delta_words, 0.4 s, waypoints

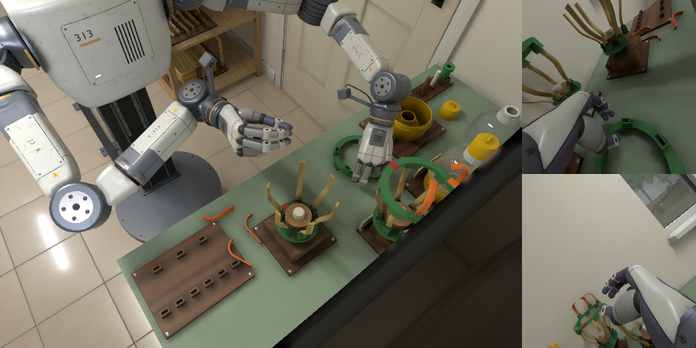R 45 529 428, 99 3 -15, -13 -33 -93, 17, tips 15 31 124, 24 62 125, 6 63 125, -10 41 66, -21 39 59. L 256 778 501, -1 100 -5, 26 5 96, 32, tips 15 -23 125, 24 -71 125, 6 -71 125, -10 -40 66, -21 -39 59. Base. Camera 812, 0 85 53, 100 0 0

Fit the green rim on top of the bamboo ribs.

R right 0 open 1t500500500i500500500m500500500r500500500l501500500 L down 18 near 1 tipaway 0 close 1t500500500i500500500m500500500r500500500l500500500 B500500500
